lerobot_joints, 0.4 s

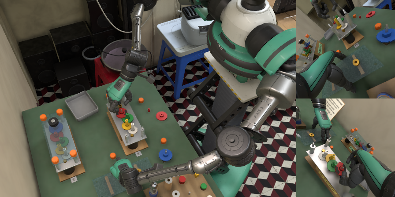R joints 68 50 -87 115 38 -58 56, 465 -89 128, 0 1 -100, 94 35 0, 16, tips 18 25 106, 17 69 108, 7 44 74, -10 40 66, -22 39 59. L joints 69 29 -94 50 125 -57 -88, 539 149 20, -1 0 -100, -1 100 0, 96, tips 15 12 123, 24 -105 124, 6 -106 125, -10 -40 66, -21 -39 60. Torso joints 325. Base. Camera 664 627 1085, -26 -58 -77, -91 41 0
{"right_j1.pos": 67.6, "right_j2.pos": 50.0, "right_j3.pos": -86.9, "right_j4.pos": 114.9, "right_j5.pos": 38.2, "right_j6.pos": -57.8, "right_j7.pos": 56.5, "right_grip.pos": 17, "right_thumb_x.pos": 17.5, "right_thumb_y.pos": 25.3, "right_thumb_z.pos": 106.1, "right_index_x.pos": 17.0, "right_index_y.pos": 68.9, "right_index_z.pos": 107.7, "right_middle_x.pos": 6.6, "right_middle_y.pos": 43.7, "right_middle_z.pos": 74.1, "right_ring_x.pos": -9.7, "right_ring_y.pos": 40.1, "right_ring_z.pos": 65.7, "right_little_x.pos": -21.5, "right_little_y.pos": 39.3, "right_little_z.pos": 59.3, "left_j1.pos": 69.1, "left_j2.pos": 29.5, "left_j3.pos": -93.9, "left_j4.pos": 49.7, "left_j5.pos": 125.5, "left_j6.pos": -56.9, "left_j7.pos": -88.2, "left_grip.pos": 100, "left_thumb_x.pos": 14.8, "left_thumb_y.pos": 12.0, "left_thumb_z.pos": 123.1, "left_index_x.pos": 24.0, "left_index_y.pos": -105.5, "left_index_z.pos": 124.4, "left_middle_x.pos": 6.4, "left_middle_y.pos": -105.9, "left_middle_z.pos": 125.0, "left_ring_x.pos": -10.0, "left_ring_y.pos": -40.4, "left_ring_z.pos": 66.0, "left_little_x.pos": -21.0, "left_little_y.pos": -39.1, "left_little_z.pos": 59.5, "t1.pos": 325.2, "forward.pos": 0.0, "left.pos": 0.0, "turn_left.pos": 0.0}

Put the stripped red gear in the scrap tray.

{"right_j1.pos": 64.2, "right_j2.pos": 48.4, "right_j3.pos": -87.9, "right_j4.pos": 111.3, "right_j5.pos": 33.9, "right_j6.pos": -54.5, "right_j7.pos": 57.4, "right_grip.pos": 10, "right_thumb_x.pos": 17.5, "right_thumb_y.pos": 31.3, "right_thumb_z.pos": 106.1, "right_index_x.pos": 18.0, "right_index_y.pos": 62.8, "right_index_z.pos": 107.7, "right_middle_x.pos": 6.6, "right_middle_y.pos": 43.7, "right_middle_z.pos": 74.2, "right_ring_x.pos": -9.7, "right_ring_y.pos": 40.3, "right_ring_z.pos": 65.3, "right_little_x.pos": -21.3, "right_little_y.pos": 39.3, "right_little_z.pos": 58.7, "left_j1.pos": 69.1, "left_j2.pos": 29.4, "left_j3.pos": -93.8, "left_j4.pos": 49.6, "left_j5.pos": 125.5, "left_j6.pos": -57.0, "left_j7.pos": -88.3, "left_grip.pos": 100, "left_thumb_x.pos": 14.9, "left_thumb_y.pos": 11.9, "left_thumb_z.pos": 123.1, "left_index_x.pos": 23.9, "left_index_y.pos": -105.3, "left_index_z.pos": 124.3, "left_middle_x.pos": 6.4, "left_middle_y.pos": -105.9, "left_middle_z.pos": 124.9, "left_ring_x.pos": -10.2, "left_ring_y.pos": -40.1, "left_ring_z.pos": 65.6, "left_little_x.pos": -20.7, "left_little_y.pos": -39.1, "left_little_z.pos": 59.6, "t1.pos": 325.3, "forward.pos": 0.0, "left.pos": 0.0, "turn_left.pos": 0.0}
